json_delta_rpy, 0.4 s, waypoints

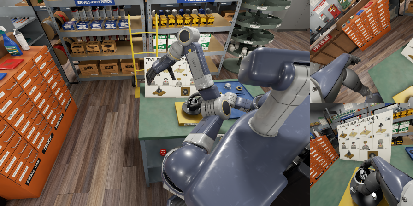R 468 -220 113, 41 65 -64, 86 -52 3, 43, tips 16 17 124, 24 72 125, 6 79 125, -10 44 56, -22 42 51. L 485 5 375, 2 -10 -99, -56 -82 8, 96, tips 15 12 123, 21 -106 124, 4 -106 125, -13 -107 122, -28 -104 102. Base. Camera -29 370 813, 61 -39 -69, -55 -84 -2

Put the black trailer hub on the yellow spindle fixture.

{"right": {"position": {"x": -0.6, "y": -2.2, "z": -0.5}, "grip": 0.55, "thumb": {"thumb_x": -0.1, "thumb_y": -5.3, "thumb_z": 0.1}, "index": {"index_x": -0.2, "index_y": 5.7, "index_z": 0.1}, "middle": {"middle_x": -0.1, "middle_y": 5.5, "middle_z": 0.1}, "ring": {"ring_x": 0.0, "ring_y": -0.2, "ring_z": 1.2}, "little": {"little_x": 0.3, "little_y": 0.0, "little_z": -0.1}}, "left": {"position": {"x": -0.5, "y": 0.6, "z": 0.0}, "rotation": {"roll": -0.1, "pitch": -0.1, "yaw": 0.0}}, "base": {"forward": 0.0, "left": -0.2, "turn_left": 0.0}}
